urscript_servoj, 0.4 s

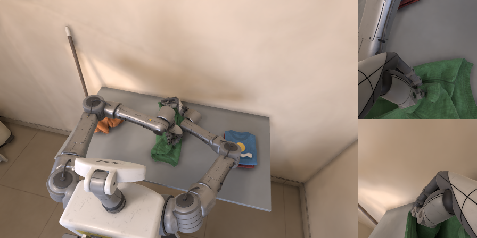R joints 63 39 -76 81 64 7 94, 779 29 69, -7 98 -17, 100 7 0, 0, tips 19 50 130, 19 63 136, 5 58 134, -11 55 132. L joints 87 29 -78 111 81 -75 37, 512 -76 45, -19 38 -90, -40 81 43, 0, tips 18 -47 132, 24 -62 136, 7 -58 134, -11 -54 132. Torso joints 653. Base. Camera -125 -241 1104, 61 11 -79, 19 -98 1
servoj([1.1060, 0.6769, -1.3321, 1.4142, 1.1190, 0.1268, 1.6466]) # right
rq_move(255) # right
set_thumb([0.019, 0.050, 0.130]) # right
set_index([0.019, 0.063, 0.136]) # right
set_middle([0.005, 0.058, 0.134]) # right
set_ring([-0.011, 0.055, 0.132]) # right
servoj([1.5159, 0.5033, -1.3594, 1.9369, 1.4181, -1.3151, 0.6395]) # left
rq_move(255) # left
set_thumb([0.018, -0.047, 0.132]) # left
set_index([0.024, -0.062, 0.136]) # left
set_middle([0.007, -0.058, 0.134]) # left
set_ring([-0.011, -0.054, 0.132]) # left
set_torso([0.653])
set_base([0.000, 0.000, 0.0000])

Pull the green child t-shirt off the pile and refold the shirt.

servoj([1.1169, 0.6824, -1.3539, 1.4074, 1.1230, 0.1480, 1.6605]) # right
set_thumb([0.021, 0.074, 0.117]) # right
set_index([0.021, 0.041, 0.126]) # right
set_middle([0.006, 0.051, 0.130]) # right
set_ring([-0.011, 0.056, 0.132]) # right
servoj([1.5160, 0.5027, -1.3597, 1.9370, 1.4183, -1.3153, 0.6407]) # left
set_thumb([0.021, -0.077, 0.116]) # left
set_index([0.021, -0.038, 0.125]) # left
set_middle([0.006, -0.049, 0.130]) # left
